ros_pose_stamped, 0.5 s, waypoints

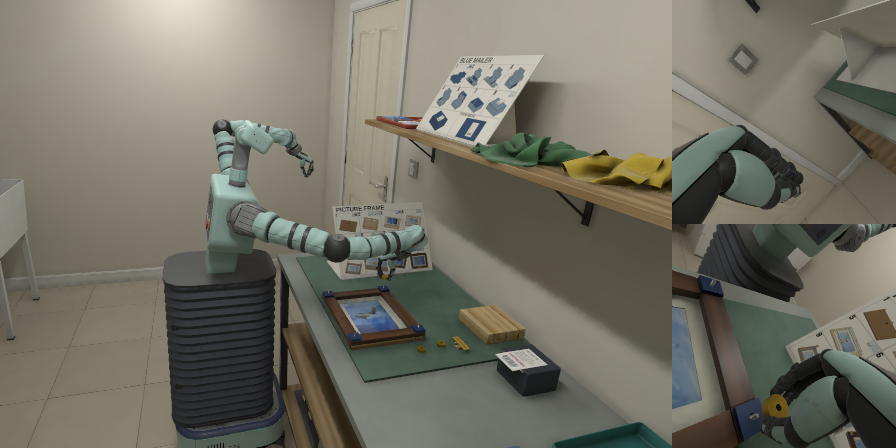R 550 -312 929, 0 0 -100, -50 86 0, 19, tips 12 23 104, 20 54 105, 5 55 105. L 411 362 1155, 1 0 -100, -100 3 -1, 0, tips 12 -36 104, 20 -41 105, 6 -43 105. Base. Camera -103 -1666 1635, 30 90 -33, 95 -30 5
right_pose: {position: {x: 0.5499, y: -0.3125, z: 0.9289}, orientation: {x: -0.260, y: 0.966, z: -0.001, w: 0.001}}
right_gripper: {position: 0.0188}
right_thumb: {thumb_x: 0.0116, thumb_y: 0.0229, thumb_z: 0.1044}
right_index: {index_x: 0.0200, index_y: 0.0540, index_z: 0.1053}
right_middle: {middle_x: 0.0053, middle_y: 0.0546, middle_z: 0.1051}
left_pose: {position: {x: 0.4107, y: 0.3621, z: 1.1552}, orientation: {x: -0.696, y: 0.718, z: -0.003, w: 0.002}}
left_gripper: {position: 0.0000}
left_thumb: {thumb_x: 0.0117, thumb_y: -0.0360, thumb_z: 0.1039}
left_index: {index_x: 0.0199, index_y: -0.0415, index_z: 0.1054}
left_middle: {middle_x: 0.0055, middle_y: -0.0434, middle_z: 0.1048}
base: {forward: 0.0000, left: 0.0000, turn_left: 0.000}

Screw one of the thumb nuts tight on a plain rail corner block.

right_pose: {position: {x: 0.5487, y: -0.3106, z: 0.9294}, orientation: {x: -0.260, y: 0.966, z: -0.001, w: 0.001}}
right_gripper: {position: 0.0041}
right_thumb: {thumb_x: 0.0129, thumb_y: 0.0327, thumb_z: 0.1014}
right_index: {index_x: 0.0195, index_y: 0.0502, index_z: 0.1043}
right_middle: {middle_x: 0.0052, middle_y: 0.0501, middle_z: 0.1031}
left_pose: {position: {x: 0.4108, y: 0.3620, z: 1.1552}, orientation: {x: -0.696, y: 0.718, z: -0.003, w: 0.002}}
left_thumb: {thumb_x: 0.0121, thumb_y: -0.0386, thumb_z: 0.1029}
left_index: {index_x: 0.0194, index_y: -0.0398, index_z: 0.1051}
left_middle: {middle_x: 0.0056, middle_y: -0.0414, middle_z: 0.1042}
base: {forward: 0.0001, left: 0.0000, turn_left: 0.000}
